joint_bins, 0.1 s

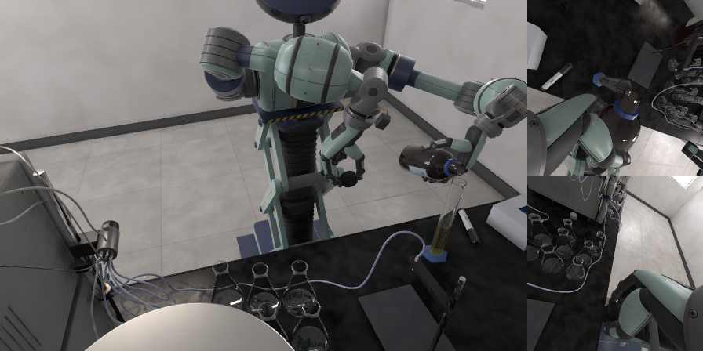R joints 125 10 -116 82 -56 97 -10, 524 -41 1090, 10 32 -94, -33 -89 -33, 28, tips 15 22 124, 24 65 125, 7 65 125, -10 43 56. L joints 65 52 -45 95 112 -93 103, 506 179 1073, -36 -90 -24, -32 -12 94, 61, tips 17 -12 125, 21 -88 127, 4 -88 126, -13 -88 122. Torso joints 378. Camera 1117 -346 1594, -79 15 -60, 23 97 -6

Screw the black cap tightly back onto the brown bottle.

128 128 128 128 128 128 128 35 128 128 128 128 128 128 128 128 128 128 128 128 128 128 128 128 128 128 128 123 128 128 128 128 128 128 128 128 128 128 128 128 128
